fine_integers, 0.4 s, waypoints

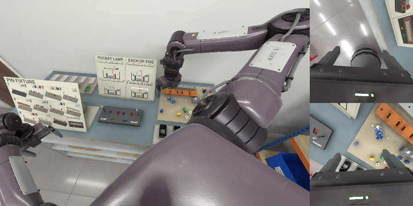R 355 -460 188, 11 -3 -99, -30 -95 0, 110. L 621 128 107, 0 0 -100, 0 -100 0, 110. Base. Head -49 52. Camera 104 -60 678, 40 -47 -79, -76 -65 0
35464,-46027,18774,30857,-4725,1739,11000,62148,12796,10688,-31401,-4,31,11000,0,0,0,-8638,9030

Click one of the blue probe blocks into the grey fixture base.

34864,-44929,13439,31660,-2854,1012,11000,62157,12807,10639,-31406,-5,15,11000,-13,-3,-1,-8634,9029
